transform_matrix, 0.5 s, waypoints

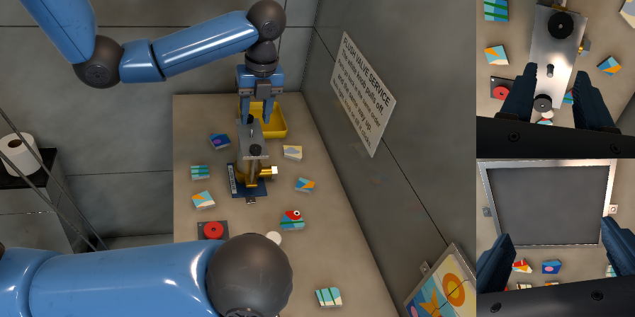R 327 -324 198, 0 0 -100, 0 100 0, 94. L 516 161 202, 0 -1 -100, 99 -13 0, 40. Base. Camera 253 -473 722, 25 68 -69, 96 -29 6
right matrix: -1.000 0.000 0.001 0.327 0.000 1.000 0.001 -0.324 -0.001 0.001 -1.000 0.198; gripper: 0.094
left matrix: 0.129 0.992 -0.003 0.516 0.992 -0.129 -0.006 0.161 -0.006 -0.002 -1.000 0.202; gripper: 0.040
base: 0.000 0.000 0.000

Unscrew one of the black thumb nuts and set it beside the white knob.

right matrix: -1.000 0.000 0.001 0.327 0.000 1.000 0.000 -0.324 -0.001 0.000 -1.000 0.198
left matrix: 0.141 0.990 0.001 0.519 0.990 -0.141 0.000 0.210 0.001 0.001 -1.000 0.167; gripper: 0.015
